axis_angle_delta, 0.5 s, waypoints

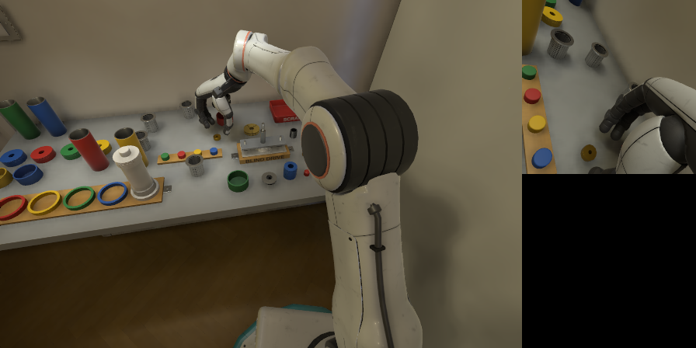R 667 373 53, 1 0 -100, 50 87 0, 53, tips 21 29 177, 34 104 178, 9 104 178, -14 58 94, -30 55 84. Base. Camera 20 166 556, 66 6 -75, 10 -100 0

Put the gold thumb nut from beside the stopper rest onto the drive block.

position: -0.6 0.2 -1.3; rotation: 0.85 0.50 0.15 0.4; gripper: 4.6; thumb: 0.0 0.4 0.0; index: 0.0 -0.5 0.0; middle: 0.0 -0.4 0.0; ring: 0.0 0.0 0.0; little: 0.0 0.0 0.0
base: 0.0 0.0 0.0
